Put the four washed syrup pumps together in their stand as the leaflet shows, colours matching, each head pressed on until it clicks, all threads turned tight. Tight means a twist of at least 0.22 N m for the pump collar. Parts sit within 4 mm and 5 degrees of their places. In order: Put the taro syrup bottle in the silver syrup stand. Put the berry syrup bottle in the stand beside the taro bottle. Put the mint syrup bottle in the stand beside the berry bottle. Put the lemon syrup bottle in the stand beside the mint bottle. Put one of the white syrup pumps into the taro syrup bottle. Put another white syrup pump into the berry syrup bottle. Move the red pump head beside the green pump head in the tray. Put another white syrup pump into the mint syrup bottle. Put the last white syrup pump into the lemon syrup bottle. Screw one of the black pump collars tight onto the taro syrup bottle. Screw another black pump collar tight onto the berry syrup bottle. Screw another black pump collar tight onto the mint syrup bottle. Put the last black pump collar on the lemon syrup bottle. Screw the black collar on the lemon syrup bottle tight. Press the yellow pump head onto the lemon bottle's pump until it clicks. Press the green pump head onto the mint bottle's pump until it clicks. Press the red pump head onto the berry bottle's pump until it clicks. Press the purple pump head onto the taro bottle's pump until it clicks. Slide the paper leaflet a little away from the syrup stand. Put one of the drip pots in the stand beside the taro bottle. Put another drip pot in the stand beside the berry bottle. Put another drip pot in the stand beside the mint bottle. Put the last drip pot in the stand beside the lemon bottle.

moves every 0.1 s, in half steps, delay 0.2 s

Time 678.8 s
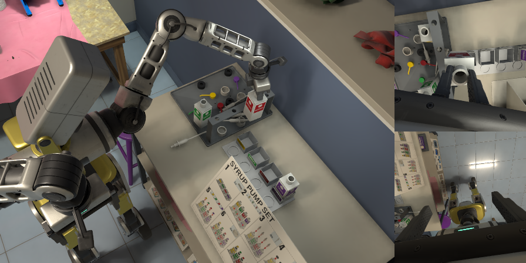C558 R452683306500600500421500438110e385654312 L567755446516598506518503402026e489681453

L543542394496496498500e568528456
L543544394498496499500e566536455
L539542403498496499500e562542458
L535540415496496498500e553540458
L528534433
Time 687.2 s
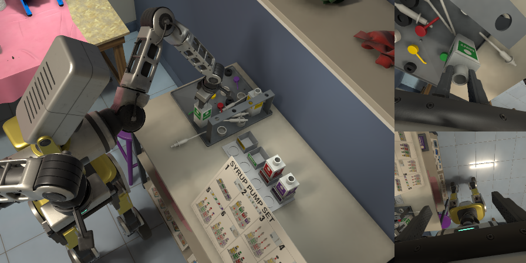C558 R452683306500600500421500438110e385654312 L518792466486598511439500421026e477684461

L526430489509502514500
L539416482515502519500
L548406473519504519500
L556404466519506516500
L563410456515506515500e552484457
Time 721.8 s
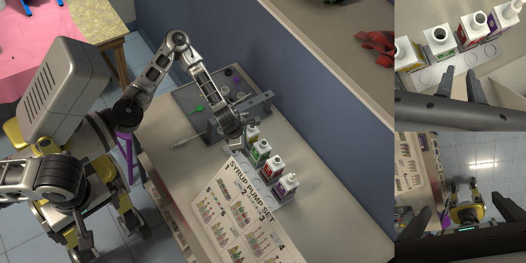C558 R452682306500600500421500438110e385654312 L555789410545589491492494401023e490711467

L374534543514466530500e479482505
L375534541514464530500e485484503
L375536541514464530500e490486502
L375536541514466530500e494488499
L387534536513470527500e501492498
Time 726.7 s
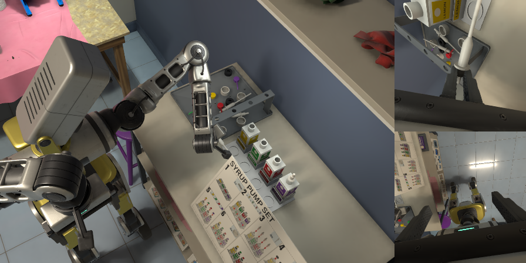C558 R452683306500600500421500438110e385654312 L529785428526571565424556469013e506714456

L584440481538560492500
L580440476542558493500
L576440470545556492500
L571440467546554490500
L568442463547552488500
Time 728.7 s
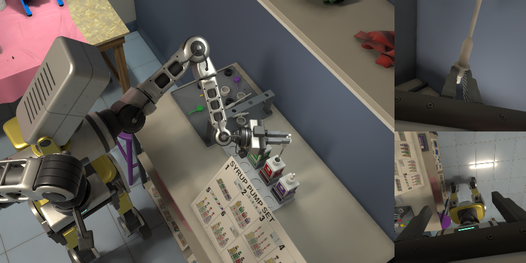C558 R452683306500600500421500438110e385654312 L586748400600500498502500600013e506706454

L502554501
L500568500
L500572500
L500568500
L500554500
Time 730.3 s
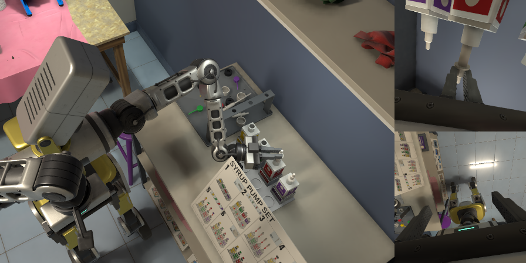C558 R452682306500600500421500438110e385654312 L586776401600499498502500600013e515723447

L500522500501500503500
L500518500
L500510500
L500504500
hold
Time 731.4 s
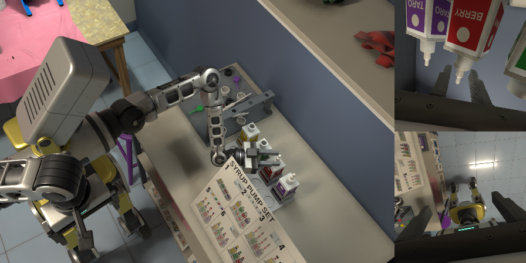C558 R452683306500600500421500438110e385654312 L586785401600500498502500600036e516729445

hold
L491500500
L473500500
L458498507497498501500
L451492517493494505500
L446488535485484512500
L444482561475470518500
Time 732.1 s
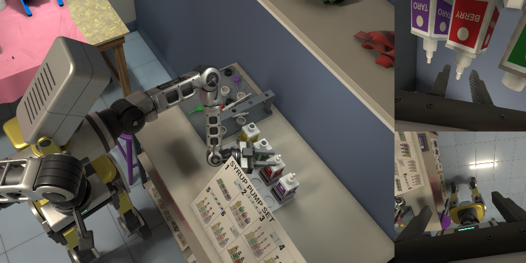C558 R452683306500600500421500438110e385654312 L581784401600500499501501600036e516728445

L446480582466460523500
L454482593460454525500
L461488597457450523500e462432530
L466494597457448523500e452438532
L467498595455448522500
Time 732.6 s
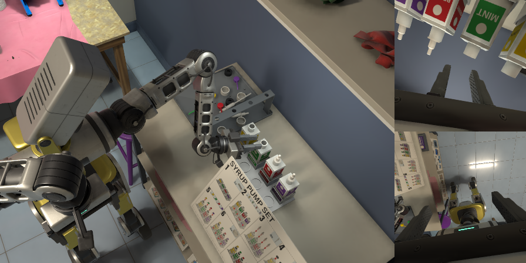C558 R452683306500600500421500438110e385654312 L567780418595520524472523593036e511713451

L465500594455448522500
L465502594457448523500
L466506593457446523500
L465512590458446521500e439466522
L464518587458446521500e448476518
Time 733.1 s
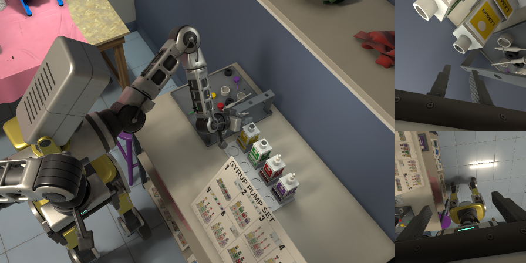C558 R452682306500600500421500438110e385654312 L557779443569553549428544554036e496697458

L464526583458446521500e462486512
L468536576460444520500e480496508
L471546568460444520500e495512509
L472556562459446522500e506526510
L472564558459448522500e513542514
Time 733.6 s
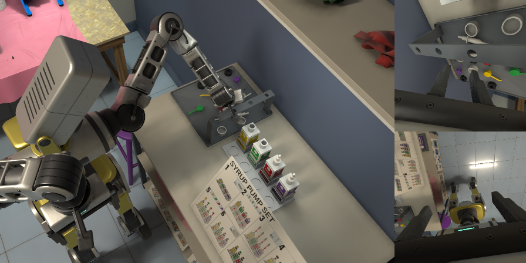C558 R452683306500600500421500438110e385654312 L548785466531582548408538495036e484691462

L475568552459448522500e519558515
L480568544465452520500e526566511
L484562535473462518500
L488552523483476511500
L492540512493488505500
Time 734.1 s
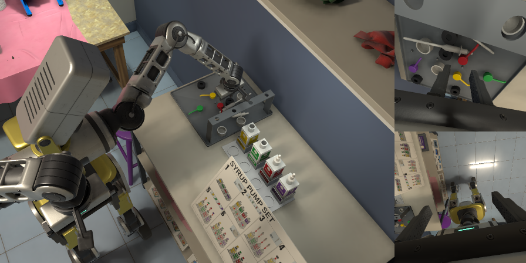C558 R452683306500600500421500438110e385654312 L542802481496598522418509443036e488703466

L495528504
hold
hold
hold
L498516504
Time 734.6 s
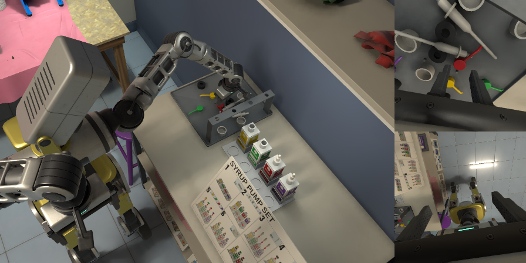C558 R452682306500600500421500438110e385654312 L540812484488598513425500433036e492711465

L495534506
L495544506
L495544506
L495536504
L495528504
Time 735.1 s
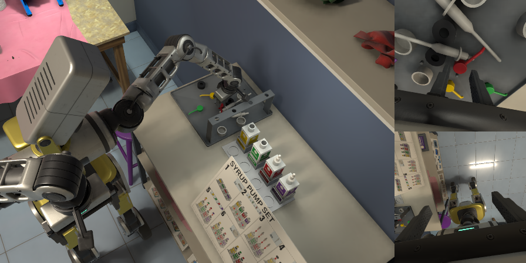C558 R452683306500600500421500438110e385654312 L539817485488598513425500433036e494714465

L498514504
hold
hold
L500500500500498500465
hold
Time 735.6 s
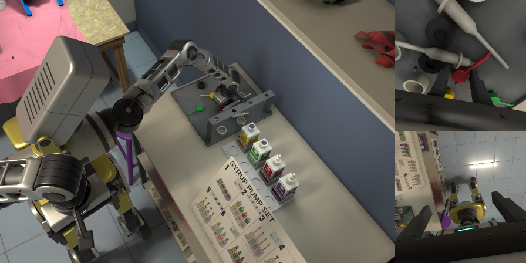C558 R452682306500600500421500438110e385654312 L538823486488598513425500433036e497718463

L500500500500500500500
hold
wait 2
L500498500
L500486500
L497474501
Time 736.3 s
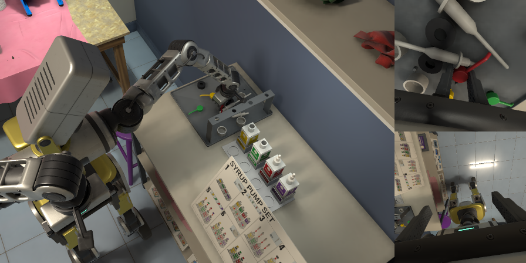C558 R452683306500600500421500438110e385654312 L538823486488598513426500433026e497718463

L482470504
L461472509
L434474515
L413480520
L400492523
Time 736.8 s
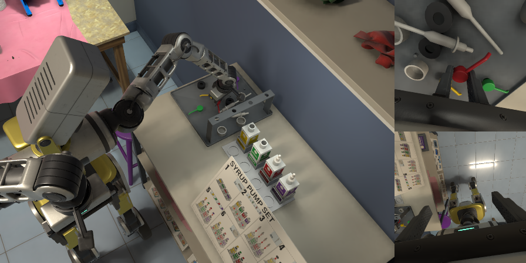C558 R452683306500600500421500438110e385654312 L533817488488598513426500433026e492713466

L400506520
L415516517
L438520511
L466524505
L486526502
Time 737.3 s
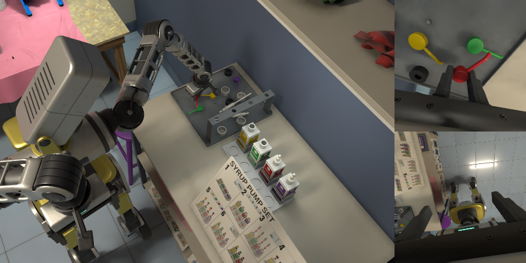C558 R452682306500600500421500438110e385654312 L509817493489599513426500433026e477704470

L497518501500502500500
hold
hold
hold
L500510500
L500518500
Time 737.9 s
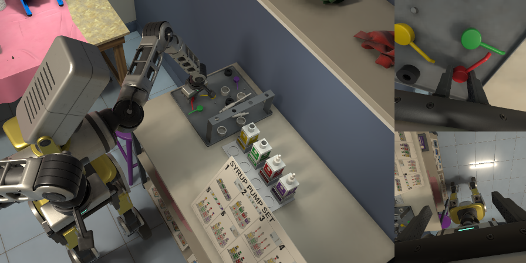C558 R452683306500600500421500438110e385654312 L506821493489599513425500434026e476706471

L503514499500502500500
L500504500
hold
hold
L500502500500500500511
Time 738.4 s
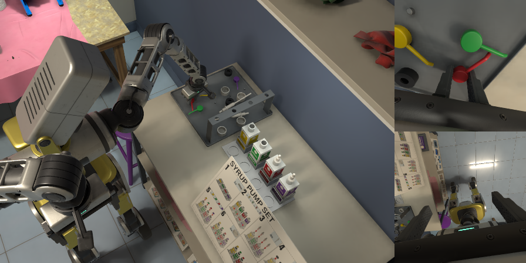C558 R452683306500600500421500438110e385654312 L506824493489598513425500434026e477708471

hold
hold
hold
hold
hold
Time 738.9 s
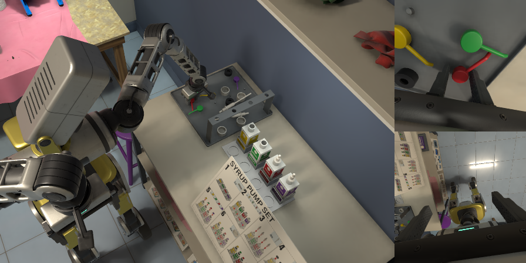C558 R452682306500600500421500438110e385654312 L506824493489598513425500434037e477708471

L501490498
L504474497
L507460495503508499500
L514450489510526498500
L521454486517544498500
L526468484521556495500
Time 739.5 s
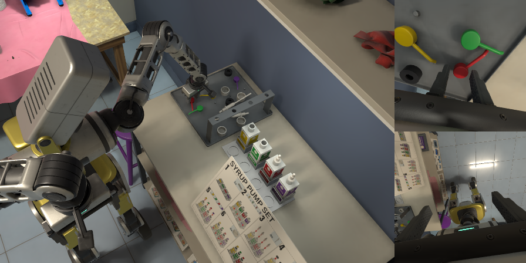C558 R452682306500600500421500438110e385654312 L507819493489598514423501436037e476704471

L527482482521562495500
L527490482522562496500e516482486
L527494482522564496500e488500505
L532494483523564494500e471512517
L532494483524564492500e465518520
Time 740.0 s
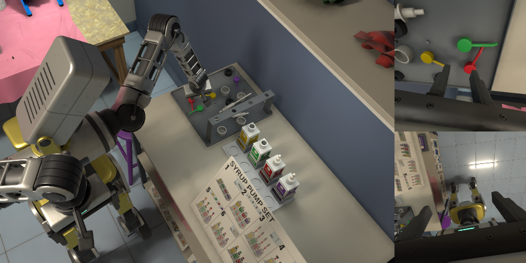C558 R452683306500600500421500438110e385654312 L513811489505594534402511482037e482693464

L532494483524564492500e468522519
L532496481525564495500e473522518
L533498479525564495500e478524516
L535500475525564495500e485526512
L539502473527564496500e493526510
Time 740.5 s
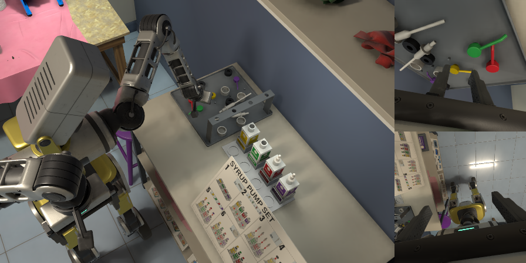C558 R452682306500600500421500438110e385654312 L521810484533585542410514542037e475697469

L541506474524558497500
L541510478520548497500
L533516488514532498500
L527520500507514499500
L517516506
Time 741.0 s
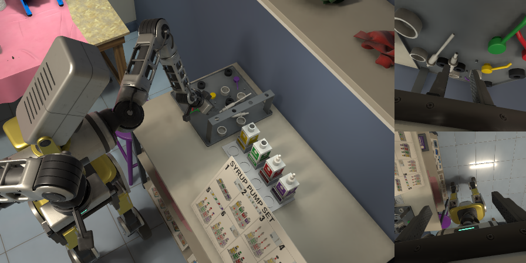C558 R452682306500600500421500438110e385654312 L531811477557574535446502584037e474704471

L506508505
hold
hold
hold
L511512506500500500491
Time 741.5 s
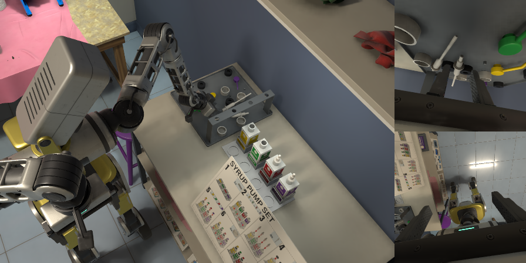C558 R452683306500600500421500438110e385654312 L535814477559573534451500587037e477708471

L521526511
L527534514501500498500
L528534515
L524530515
L517522511
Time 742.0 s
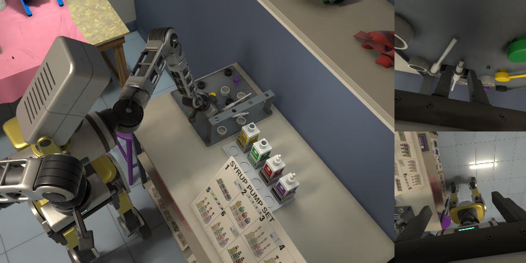C558 R452683306500600500421500438110e385654312 L539820480560572534451500587028e480712471

L509512505
hold
hold
hold
L500500500500500500472
hold
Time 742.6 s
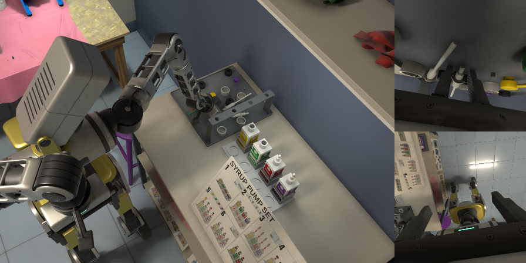C558 R452683306500600500421500438110e385654312 L543824482560572534451500587028e484717470

hold
hold
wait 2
L499496502
L499480502498498499500
L500460500495498497500e471470508
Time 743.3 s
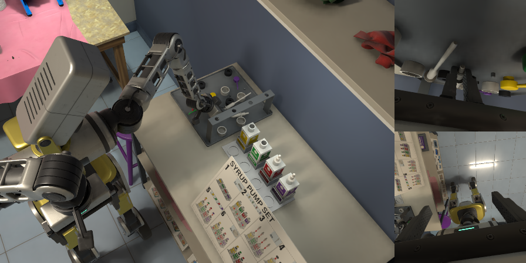C558 R452683306500600500421500438110e385654312 L543823482560572534451500587013e484717470

L498438499480492490500
L500420500464486482500
L506414492455478474500
L515416481449470472500
L521420468449464472500
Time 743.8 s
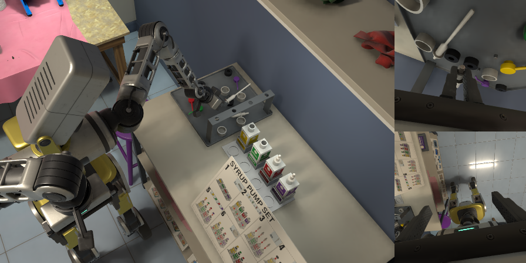C558 R452683306500600500421500438110e385653312 L543809482564572526445520581013e472709473

L526424462451462473500
L530430455453460473500
L532434451453458473500e490490497
L535438446453458473500e504490497
L535440441452460475500
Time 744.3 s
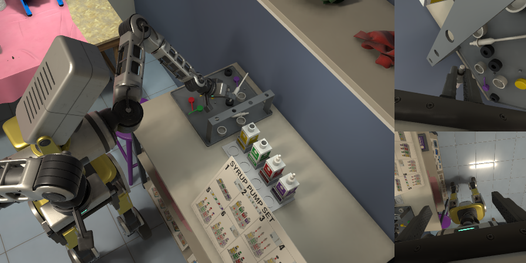C558 R452683306500600500421500438110e385654312 L549788472574564519434565539013e457704474

L536442440449460476500
L535444441449460476500
L534444439449460476500
L534444439448460478500
L534444439448462478500
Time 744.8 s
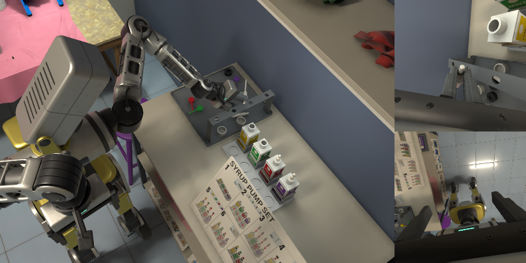C558 R452682306500600500421500438110e385654312 L558772456580556521447583480013e458706474

L531446440448462478500
L530448441446464479500
L529450440445466480500e553554494
L529452440444466482500e559550490
L528454442442468481500e559542486
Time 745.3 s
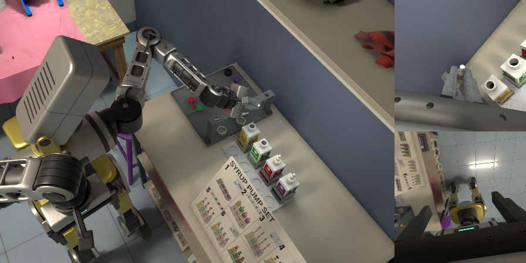C558 R452683306500600500421500438110e385654312 L566758440583551524479567428013e467719475

L527460444442468481500e563536478
L525466443441468483500
L521476446445470485500
L518486453451474486500
L511504470469484491500
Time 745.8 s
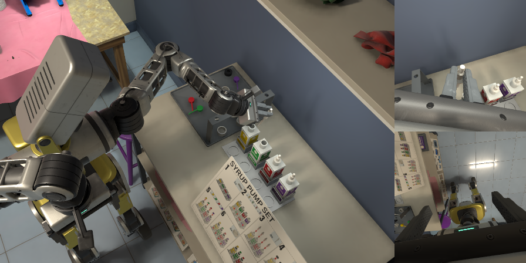C558 R452683306500600500421500438110e385653312 L573747425584550522513520403013e483730471

L505518487486492497500
L502516496
hold
hold
hold
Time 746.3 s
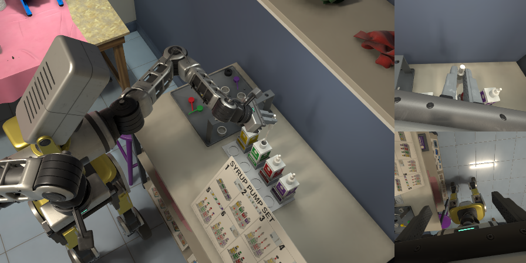C558 R452682306500600500421500438110e385653312 L575749419584550521524500403012e490731467

L499516502501500498500
L497534501503500499500
L497554501
L500568500e496506503
L500572500
L500568500
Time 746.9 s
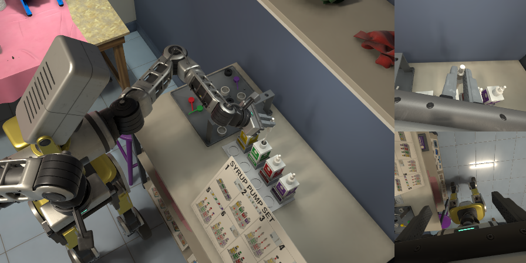C558 R452682306500600500421500438110e385653312 L575755419584550522524501403012e489731468

L500554500
L500538500
L500518500
L498506499
hold
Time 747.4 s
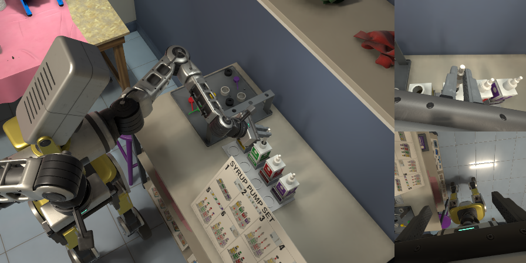C558 R452682306500600500421500438110e385654312 L575771419584550522524501403012e491731467

hold
L502514501
L503528499
L503540499
L500542500
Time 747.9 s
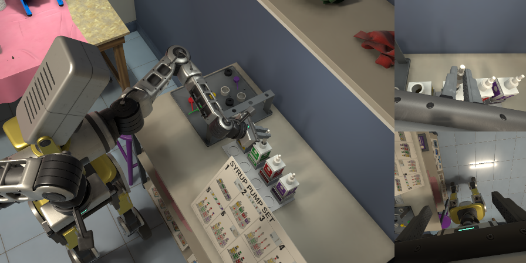C558 R452683306500600500421500438110e385654312 L575773419584550522524501403012e491731467

L499536502
L498528499
L500522500
L500518500
L500510500
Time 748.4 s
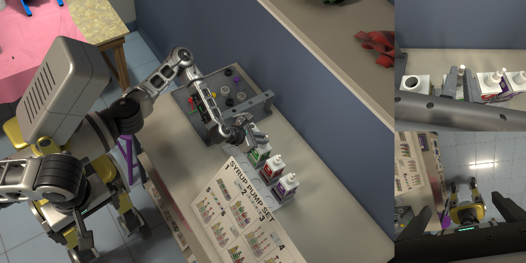C558 R452682306500600500421500438110e385654312 L575782419584550522524501403012e494730465

hold
L500502500500500500500
hold
hold
L500502500500500500511
hold
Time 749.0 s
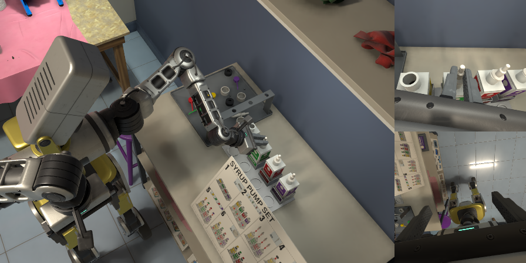C558 R452682306500600500421500438110e385654312 L575785419584549522524501403012e495730465

hold
hold
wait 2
L498498499
L486490497e487508507
L473484495499500502500
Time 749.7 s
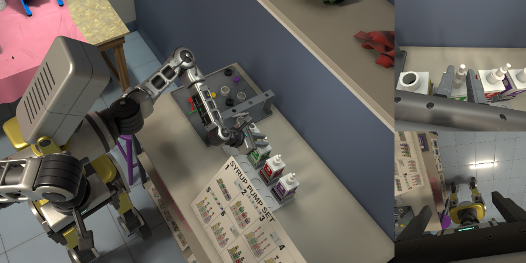C558 R452682306500600500421500438110e385654312 L575785419584549522524501403023e495730465

L464482500497500505500
L461484514496502512500
L458490541492504525500
L457494570485506537500
L461500588482508544500
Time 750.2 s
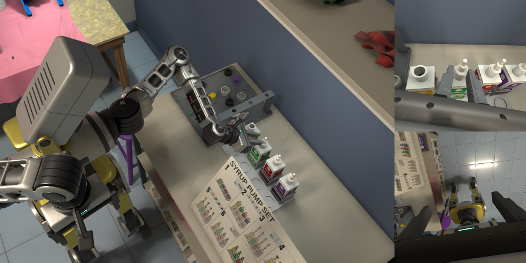C558 R452683306500600500421500438110e385654312 L568781420582553520524501403023e488731468

L467504595481508546500e424454521
Re498496499 L471508600478508547500e443466511
L472512602477508549500e464478504
Re500504500 L466516604473510547500e481492502
L461524606472510542500e491508500
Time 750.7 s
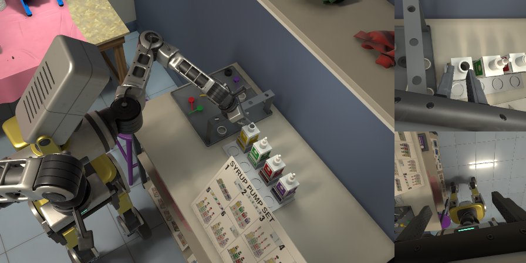C558 R452683306500600500421500438110e385653311 L559781442556583505519493402023e467722475

L458540600471510535500e500528500
L458562586470510527500e508548497
L463578571472508519500
L473586552476506512500
L481580533482504509500
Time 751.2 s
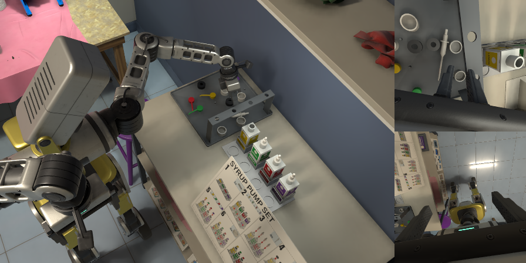C558 R452682306500600500421500438110e385654311 L549790469524595478516474405023e465727475

L488564519488502505500
L495548509494502503500
L501538498
L504528493
L503514495500498500500
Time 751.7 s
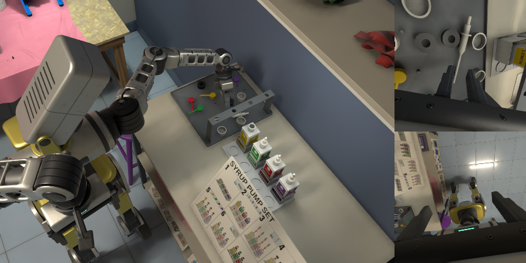C558 R452683306500600500421500438110e385653311 L544809478516591462515459410023e471739473

hold
hold
L501514494500500500491
L505530487
L507540481
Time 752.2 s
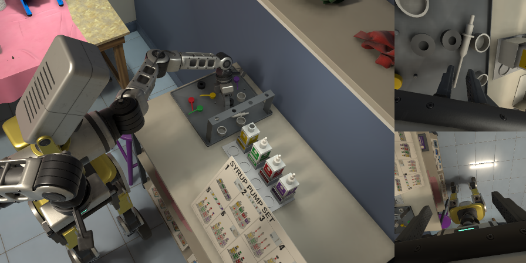C558 R452682306500600500421500438110e385653311 L545813476516591461515459410023e472741472

L507540481
L506534485
L506524489
L504514493
hold
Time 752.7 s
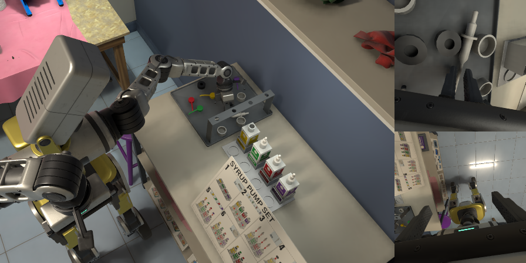C558 R452683306500600500421500438110e385653311 L546822472516591461515459410014e475746470

hold
hold
L500502500500502500486
hold
L501502498500500500500
hold
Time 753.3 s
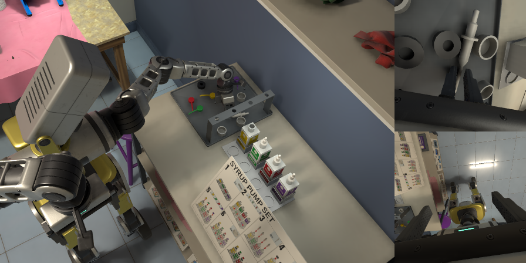C558 R452683306500600500421500438110e385653311 L546823472515591462515460410005e475747469

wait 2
L501494498
L501482498
L491468500501502503500
L477460501502504505500
L455454495504510513500
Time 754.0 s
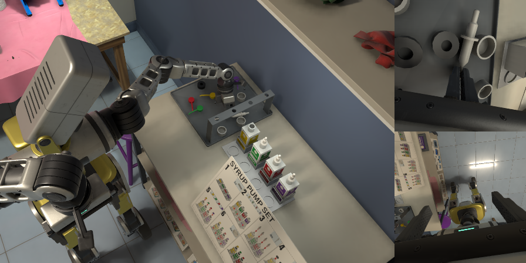C558 R452683306500600500421500438110e385653311 L547822471515591462515460410005e475746470

L432448487510516523500
L408444477517522536500
L391444466524528546500
L384450458530532551500
L380458454533534553500
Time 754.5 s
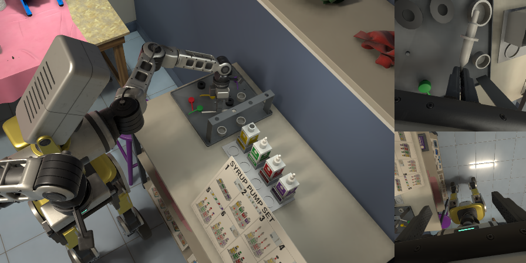C558 R452682306500600500421500438110e385653311 L532809469496595469510470405005e468733475

L384468449532534546500
L392480447529534535500
L415494438522534518500e512474495
L445510429515534497500e505492498
L480528420503536477500e510504498
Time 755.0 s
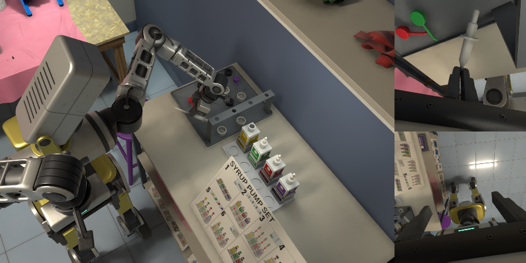C558 R452683306500600500421500438110e385653311 L502799456453588504487498401005e469714474

L514542413489538460500e513518497
L543554412479536453500e516526499
L560562423473532457500e518532500
L562560444473526466500e513534500
L557550469474516476500
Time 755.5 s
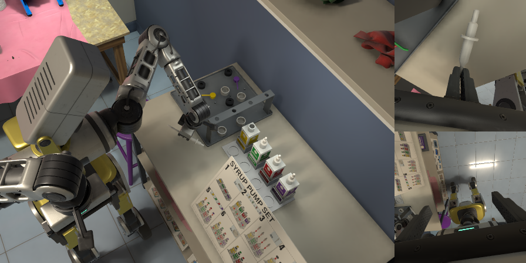C558 R452682306500600500421500438110e385654312 L499807435479596517456506410005e473716474

L539540486482508486500
L520534497492504494500
L506524501497502496500
L502510501
hold
